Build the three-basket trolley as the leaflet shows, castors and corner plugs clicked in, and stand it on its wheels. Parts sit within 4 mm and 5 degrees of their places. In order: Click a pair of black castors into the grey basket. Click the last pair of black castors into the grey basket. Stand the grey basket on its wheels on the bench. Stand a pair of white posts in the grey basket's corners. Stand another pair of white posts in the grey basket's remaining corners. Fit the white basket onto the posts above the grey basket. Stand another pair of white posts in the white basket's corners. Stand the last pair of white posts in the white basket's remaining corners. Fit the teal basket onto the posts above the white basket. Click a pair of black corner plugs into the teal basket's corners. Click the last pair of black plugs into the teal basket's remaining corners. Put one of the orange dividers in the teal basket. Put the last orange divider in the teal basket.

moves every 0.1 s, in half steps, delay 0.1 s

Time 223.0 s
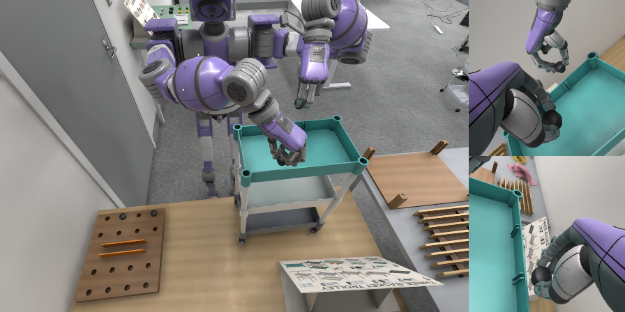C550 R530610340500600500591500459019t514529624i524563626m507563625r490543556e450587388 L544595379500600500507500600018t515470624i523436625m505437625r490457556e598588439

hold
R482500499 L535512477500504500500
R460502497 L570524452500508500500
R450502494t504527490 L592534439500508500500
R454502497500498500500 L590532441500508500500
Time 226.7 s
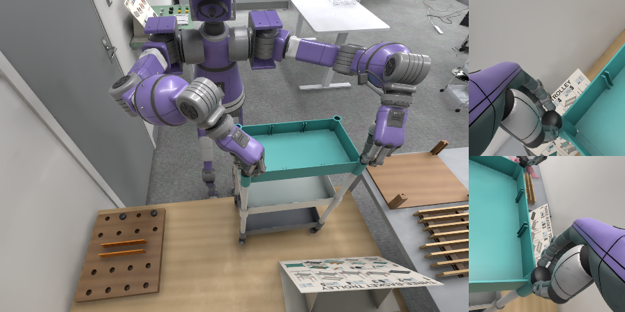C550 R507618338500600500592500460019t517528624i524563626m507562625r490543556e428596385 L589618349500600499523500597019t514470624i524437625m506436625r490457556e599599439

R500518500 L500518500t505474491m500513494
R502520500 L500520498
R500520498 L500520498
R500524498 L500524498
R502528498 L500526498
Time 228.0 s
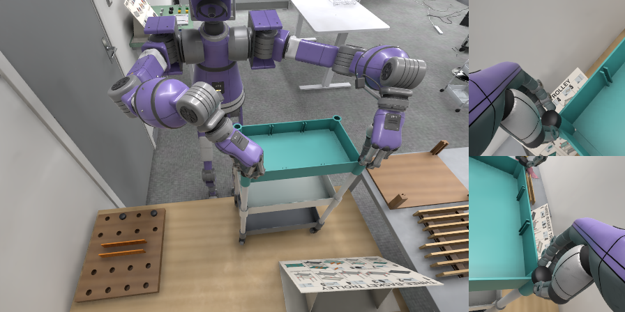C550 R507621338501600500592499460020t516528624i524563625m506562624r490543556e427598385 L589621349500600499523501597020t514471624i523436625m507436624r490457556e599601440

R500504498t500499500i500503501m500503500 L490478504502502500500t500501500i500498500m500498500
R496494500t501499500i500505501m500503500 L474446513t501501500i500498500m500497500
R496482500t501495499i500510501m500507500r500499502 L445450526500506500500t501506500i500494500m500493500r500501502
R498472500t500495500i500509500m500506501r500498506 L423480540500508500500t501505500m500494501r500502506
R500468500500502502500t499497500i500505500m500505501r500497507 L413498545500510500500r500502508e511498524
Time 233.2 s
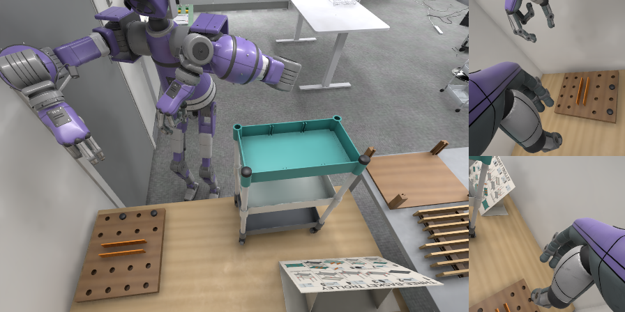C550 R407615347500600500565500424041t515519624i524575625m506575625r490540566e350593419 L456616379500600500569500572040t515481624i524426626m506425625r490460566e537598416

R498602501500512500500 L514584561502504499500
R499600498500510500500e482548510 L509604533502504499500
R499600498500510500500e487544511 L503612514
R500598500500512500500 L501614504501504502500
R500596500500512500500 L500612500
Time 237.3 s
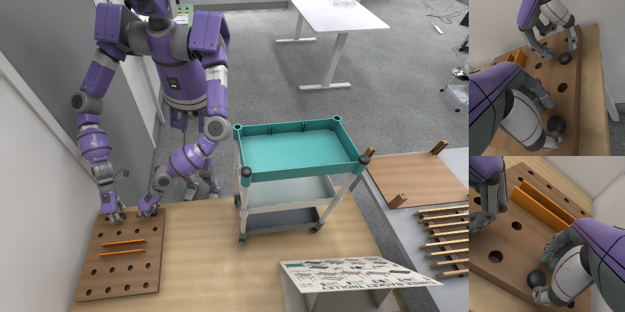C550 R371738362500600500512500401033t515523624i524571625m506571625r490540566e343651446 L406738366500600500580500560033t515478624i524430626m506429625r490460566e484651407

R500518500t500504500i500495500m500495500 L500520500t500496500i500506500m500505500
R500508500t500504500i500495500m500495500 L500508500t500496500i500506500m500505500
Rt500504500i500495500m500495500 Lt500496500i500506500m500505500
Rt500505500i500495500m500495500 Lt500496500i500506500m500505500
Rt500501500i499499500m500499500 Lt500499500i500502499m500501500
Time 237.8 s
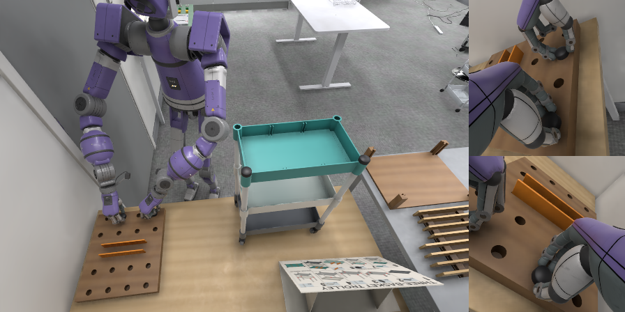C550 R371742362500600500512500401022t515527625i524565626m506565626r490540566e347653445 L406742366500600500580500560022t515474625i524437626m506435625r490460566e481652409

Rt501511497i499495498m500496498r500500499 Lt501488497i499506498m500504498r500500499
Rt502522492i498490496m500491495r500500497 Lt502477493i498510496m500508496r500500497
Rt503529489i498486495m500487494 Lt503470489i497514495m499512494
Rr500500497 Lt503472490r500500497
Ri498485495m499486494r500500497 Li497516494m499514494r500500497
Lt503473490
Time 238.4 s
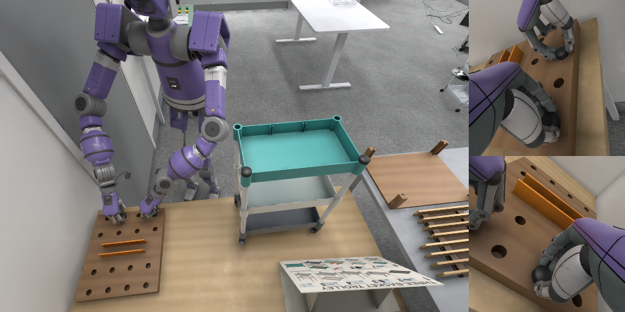C550 R371742362500600500512500401019t516530624i524565625m507564625r490540563e347653445 L406742366500600500580500560018t515471624i523438626m505437625r490460563e481652409

Rr500500497 Lr500500497
hold
Rr500501497 Lr500499497
hold
hold
Rr500501499 Lt502472490r500499498
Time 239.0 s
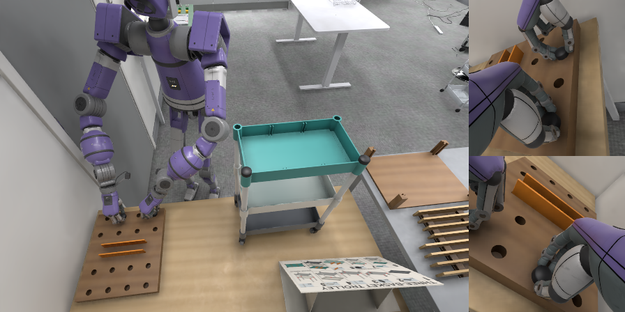C550 R371742362500600500512500401019t515530624i524564625m506563625r490541557e347653445 L406742366500600500580500560018t515471624i523439626m505437625r490459558e481652409

hold
L502500499
R502500499r500501499 Lr500499499
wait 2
R500476500 L502478499
R500458500 L502458499
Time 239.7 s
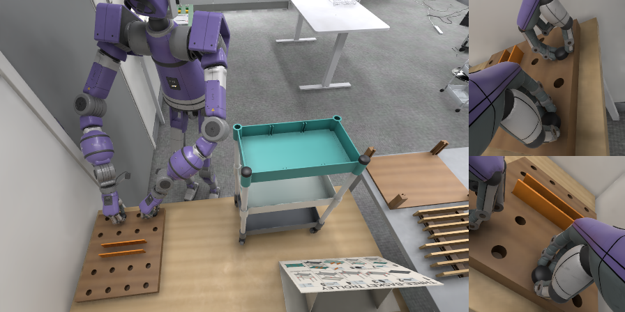C550 R371742362500600500512500401019t515530624i524564625m506563625r490543556e347653445 L406742366500600500580500560018t515471624i523439626m505437625r490457555e481652409

R499462498 L502462499
R501488502 L500486500
hold
hold
hold
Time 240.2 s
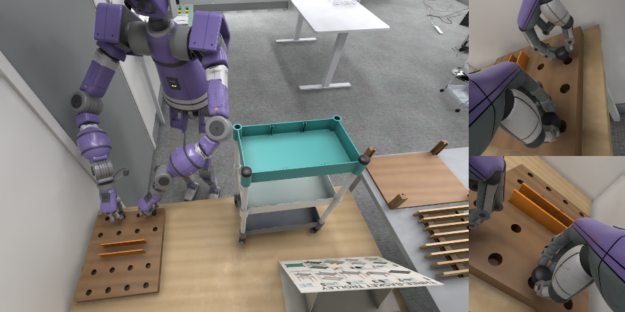C550 R372736362500600500512500401019t515530624i524564625m506563625r490543556e343651446 L406736366500600500580500560018t515471624i523439626m505437625r490457555e485650407

hold
Lt501472490
L498500501e501516515
Le503532528
Le501538535
Le499536536
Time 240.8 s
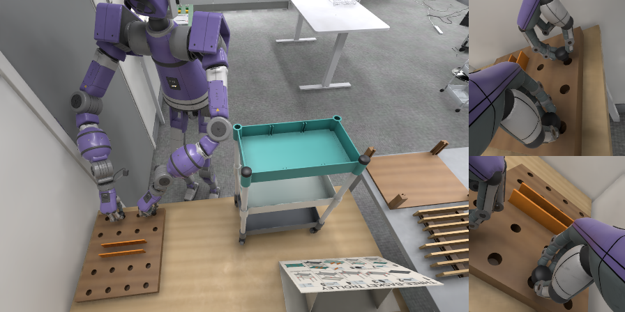C550 R372736362500600500512500401019t515530624i524564625m506563625r490543556e343651446 L406736366500600500580500560018t514471624i523439625m505437625r490457555e485653410

Le494536538
R500500500 Le490536541
Le487534542
Le484532541
Le480530540
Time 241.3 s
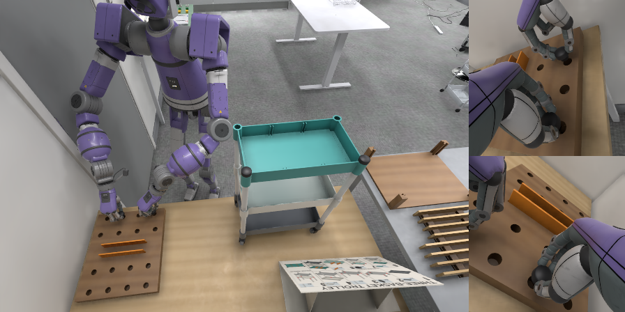C550 R371736362500600500512500401019t515530624i524564625m506563625r490543556e343651446 L406736366500600500580500560018t514471624i523439625m505437625r490457555e484662420

Le477528539
hold
hold
hold
hold
hold
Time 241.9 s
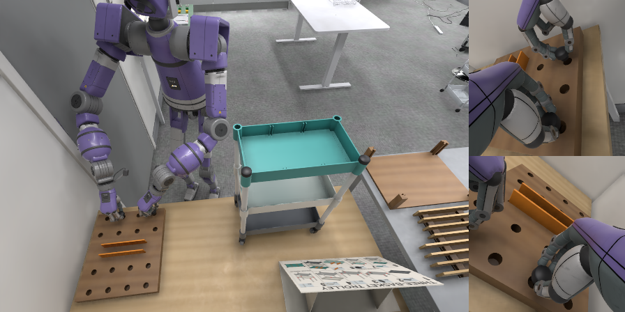C550 R372736362500600500512500401019t515530624i524564625m506563625r490543556e343651446 L406736366500600500580500560018t514471624i523439625m505437625r490457555e480667427

hold
Re508518512
Re516530522
Re521536527
Re525534523
Re527534523
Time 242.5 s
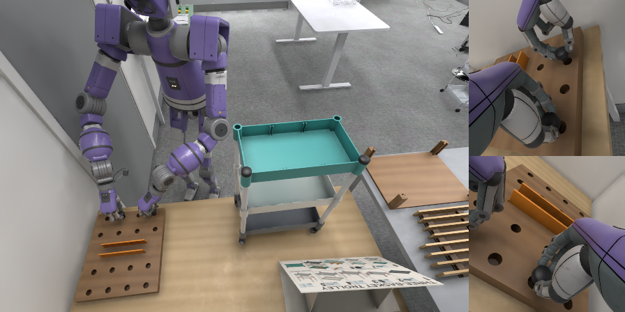C550 R371736362500600500512500401019t515530624i524564625m506563625r490543556e345655450 L406736366500600500580500560018t514471624i523439625m505437625r490457555e480667426

Re530532520
R502500499e534530518
Re537528517
Re539528516
hold
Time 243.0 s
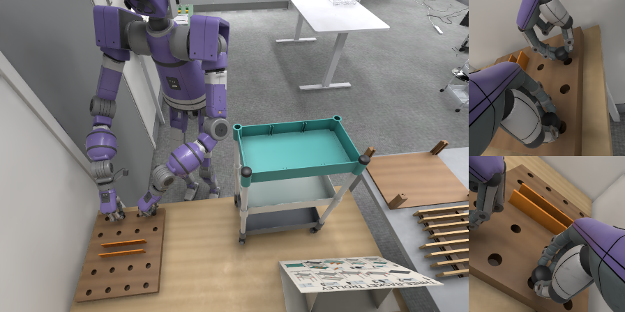C550 R372736362500600500512500401019t515530624i524564625m506563625r490543556e353663455 L406736366500600500580500560018t514471624i523439625m505437625r490457555e480667426

Re515510506
hold
hold
hold
R508480510500496500500 L508458512
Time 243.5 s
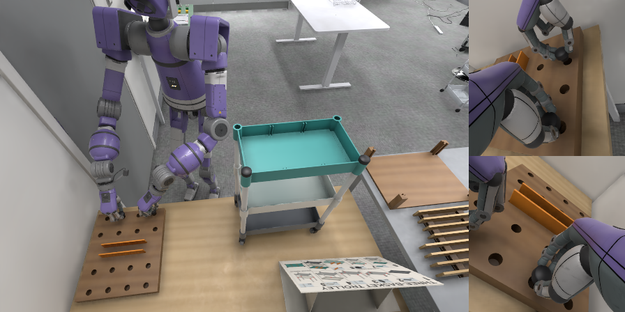C550 R372736362500600500512500401019t515530624i524564625m506563625r490543556e357666456 L406736366500600500580500560018t514471624i523439625m505437625r490457555e480667427

R515462520500492500500 L516416522
R521450527500488500500 L520390527
R524452528500488500500 L518392530
R523452526500488500500 L518392528
R521454527502488499500 L518392528
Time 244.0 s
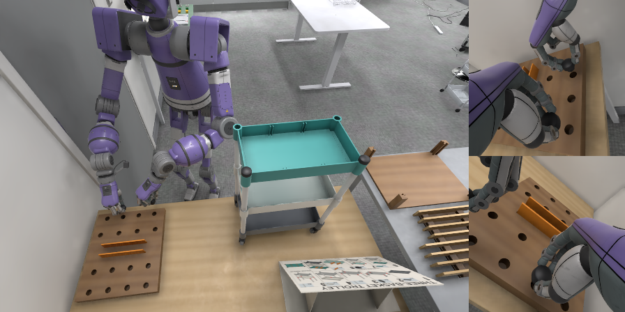C550 R375727367500600499519500402019t515530624i524564625m506563625r490543556e353666462 L409717371500600499580501560018t513471624i523439625m505437625r490457555e490667428

R521452525502488499500 L518394528502498499500
R521450525502488499500 L520390527
R521452525500488500500 L520394527
R521452525499488498500 L517390526
R521454525502488499500 L517394526
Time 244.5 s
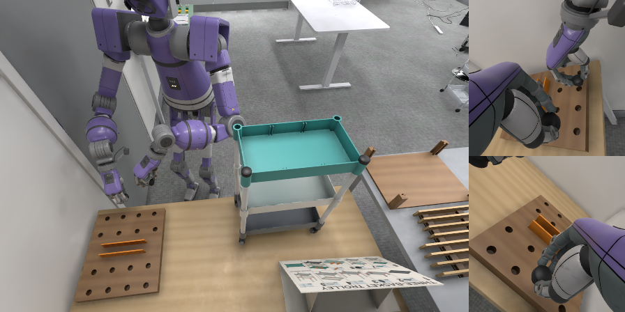C550 R381714373499600500530500404019t515530624i524564625m506563625r490543556e347665466 L414689378500600499579501561018t513471624i523439625m505437625r490457555e497664425

R520456523502488499500 L517400526
R513470515 L512434517
Lt504472490m501513495
hold
hold
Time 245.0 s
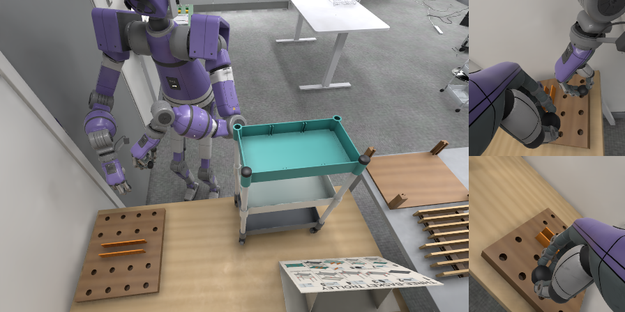C550 R385706378500600500537500407019t515530624i524564625m506563625r490543556e344664467 L417670383500600500579500561018t513471624i523439625m505437625r490457555e497660420

hold
hold
B499502503
B495506511
B488512523
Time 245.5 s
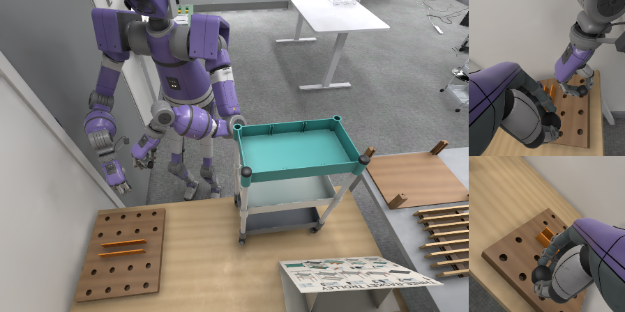C550 R386706378500600500537500407019t515530624i524564625m506563625r490543556e345664467 L418670383500600500579500561018t514472624i523439625m507436625r490457555e497660420

B481519536
B475524547
L503498503 B470529557
B467532564
B464534569
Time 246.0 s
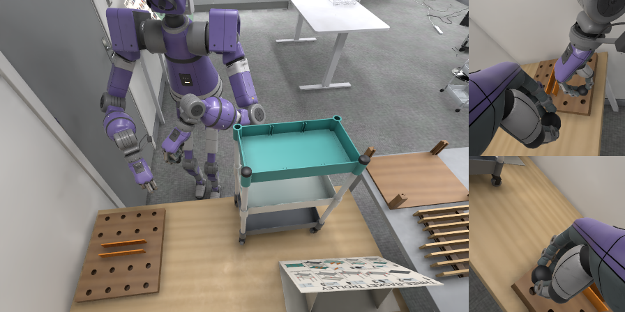C550 R416706380500600500551500414019t515530624i524564625m506563625r490543556e360664463 L447670391500600500569500573018t514472624i523439625m507436625r490457555e517660436

B463534570
B463534569
B465533568
B468531562
Lt505472489i498515495m499514494 B473527553
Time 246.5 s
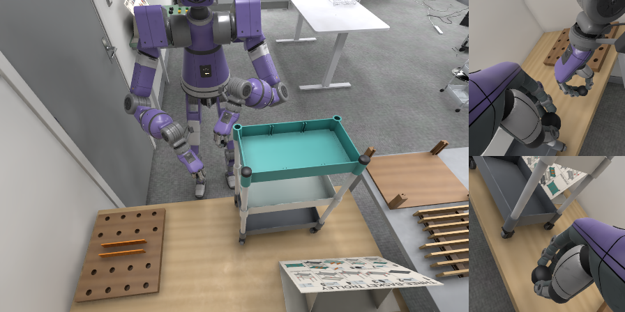C550 R463706395500600500570500429019t515530624i524564625m506563625r490543556e388664461 L491670413500600500549500587018t514472624i523439625m507436625r490457555e547660474

B477522543
B483516533
B489510521
B496504509
hold
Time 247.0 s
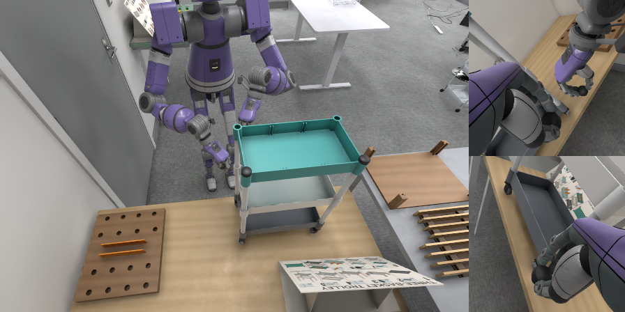C550 R485706407500600500578500438019t515530624i524564625m506563625r490543556e405664463 L510670428500600500538500593018t515471624i524439626m506436625r490457555e560660499

hold
hold
hold
hold
hold
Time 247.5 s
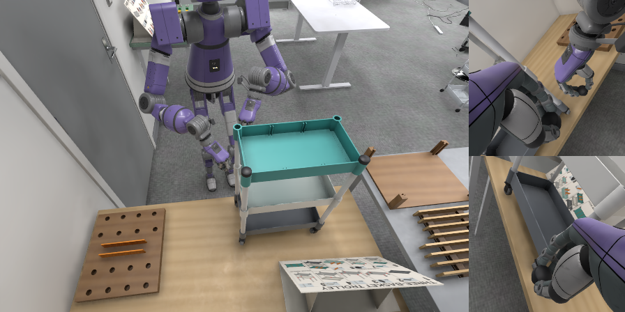C550 R485706406500600500578500438019t515530624i524564625m506563625r490543556e405664463 L510670427500600500538500593018t515471624i524439626m506436625r490457555e560660499

R504496499 L500492500
R528470496500498500500 L500456500
R552440495500496500500i497484495 L500414500
R550416494500494500500 L500390498
R534406495500492500500 L500386498e519430428
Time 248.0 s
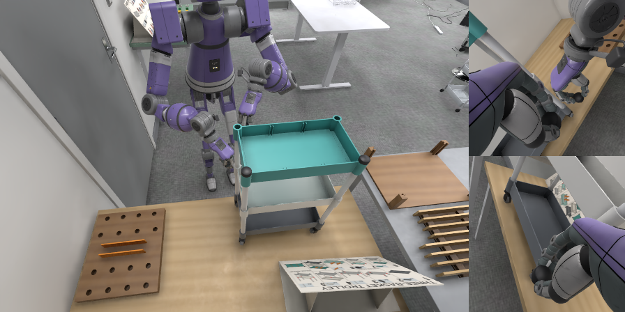C550 R492698406500600500580500439019t515530624i524564625m506563625r490543556e409664460 L510659427500600500538500593018t515471624i524439626m506436625r490457555e560657494

R515398497500492500500 L502388498e542404435
R508396500500494500500 L511390496e554386448
R504394501500494500500 L524390491e557378463
R500398500502494500500 L536398485502498500500e555380481
R500394500502492500500 L552406476500496500500t502473490i497516494e554388497
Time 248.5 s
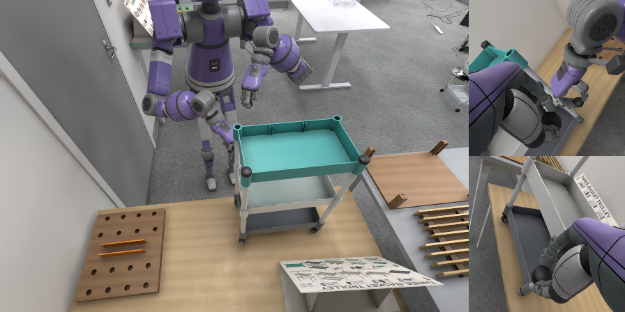C550 R495672405500600500583500444019t515530624i524564625m506563625r490543556e414656450 L513630426501600500538500593018t515471624i524439626m506436625r490457555e570633480

R500392498500492500500 L566414469500494502500e540414506
R500396500500494500500 L579434464500494502500e526448512
R500394500500494500500 L588450459500496502500
R500396500502494500500 L595470455500494500500
R500398498502492500500e518432455 L600482454500494500500
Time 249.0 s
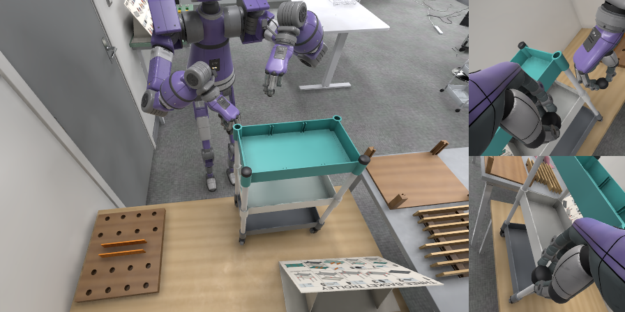C550 R495645405500600500586500450019t515530624i524564625m506563625r490543556e419645439 L532612417499600500534500594018t515471624i524439626m506436625r490457555e579613481

R501398496500492500500e500412453 L600490454498494500500
R501398494500494500500e497404458 L602496454498494498500
R505402487500494500500e501404465 L601498456498492498500
R508410473500494500500e508410473 L602502454
R516436446500492500500e523430480 L602504454500494500500
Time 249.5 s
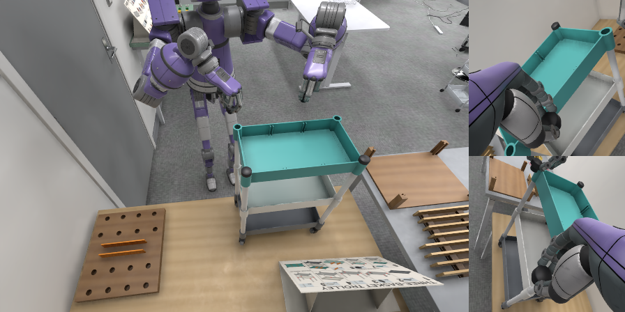C550 R495619403500600500589500455019t515530624i524564625m506563625r490543556e421623428 L558611405500600500528500596018t515471624i524439626m506436625r490457555e582609483

R522458425500492498500 L600502452498492500500
R526490414500492498500 L596510453498492498500
R526506418498494500500 L584516459498494498500
R517512446 L554514475
R507508479
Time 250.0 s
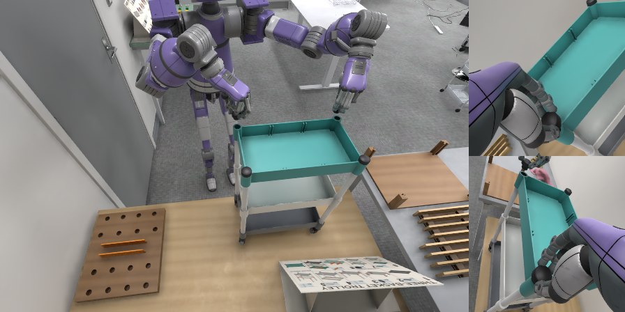C550 R501613385500600501592501461019t515530624i524564625m506563625r490543556e429610425 L582613394499600500523500597018t515471624i524439626m506436625r490457555e579603479

hold
R498502500
hold
hold
hold
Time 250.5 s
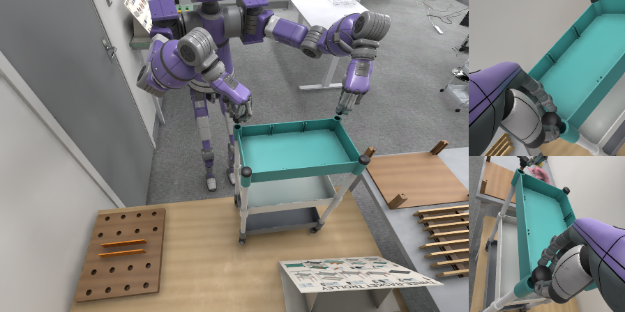C550 R501613384500600500592500461019t515530624i524564625m506563625r490543556e430609425 L583613394500600500523500597018t515471624i524439626m506436625r490457555e579602479

hold
hold
R498498500 L498500500
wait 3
R500502500
R500504498 L498504498
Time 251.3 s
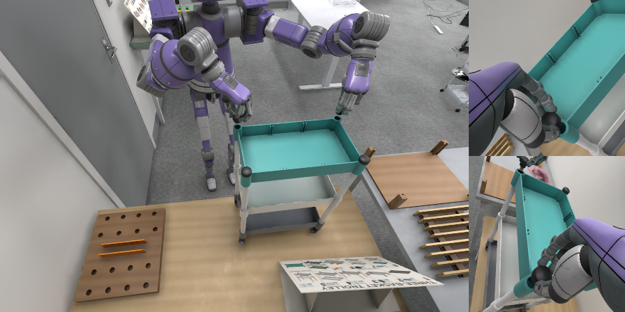C550 R501613384500600500592500461019t515530624i524564625m506563625r490543556e430609425 L583613394500600500523500597018t515471624i524439626m506436625r490457555e579602479

R501508496 L499508496
R501512496 L499510496
R502512498 L500510498
R500512500 L500512500
R500512500 L500512500
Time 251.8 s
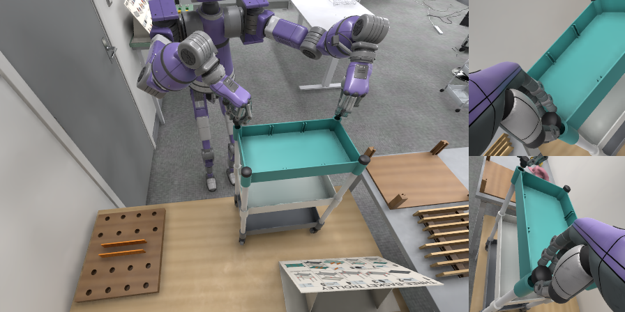C550 R501615383500600500592500461019t515530624i524564625m506563625r490543556e430611425 L583615393500600500523500597018t515471624i524439626m506436625r490457555e579603478

R500512500 L500512500
R500512500 L500512500
R500512500 L502512500
R500512500 L502512500
R500512500 L500514500
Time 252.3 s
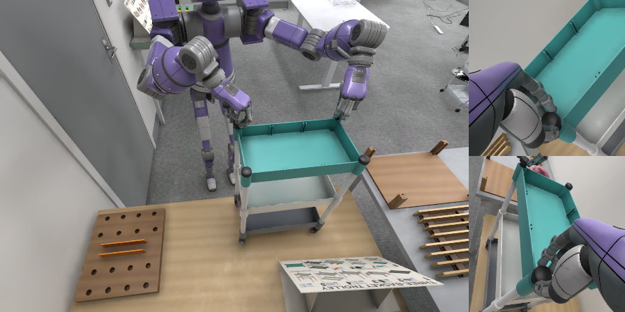C550 R501618383500600500592500461019t515530624i524564625m506563625r490543556e430613425 L583618393500600500523500597018t515471624i524439626m506436625r490457555e579605479

R500516500 L500516500
R500518498 L500518498
R500520498 L500518498
R500520498 L500522498
R500524498 L500524498
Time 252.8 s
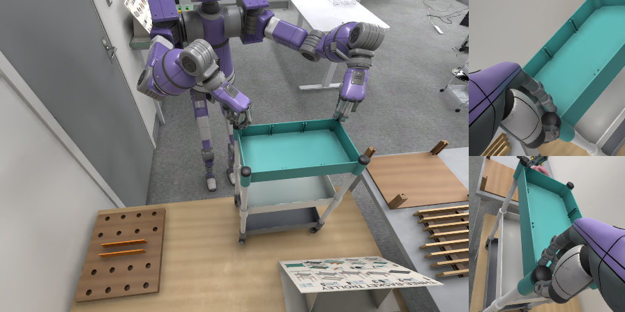C550 R501620383501600499592499461019t515530624i524564625m506563625r490543556e429614425 L583620393500600499523501597018t515471624i524439626m506437625r490457555e579607480

R501526496 L502528498
R501526496
hold
Rt503528489i498486495 L501520496
hold
